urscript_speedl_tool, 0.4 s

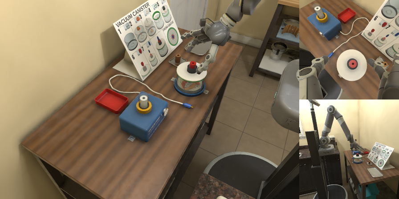R 191 597 801, -56 82 -10, -18 0 98, 119, tips 0 -75 176, 30 124 157, 0 67 178, -30 124 158. Base. Camera 776, 0 73 68, 100 0 0

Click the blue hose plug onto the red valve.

speedl(in_tool([0.025, -0.040, -0.003, -0.21, -0.36, 0.44]), a=5)
rq_move(107)
set_thumb([0.000, 0.024, 0.001])
set_index([0.000, 0.000, 0.000])
set_middle([0.000, -0.039, -0.001])
set_ring([0.000, 0.000, 0.000])
set_base([0.000, 0.000, 0.000])
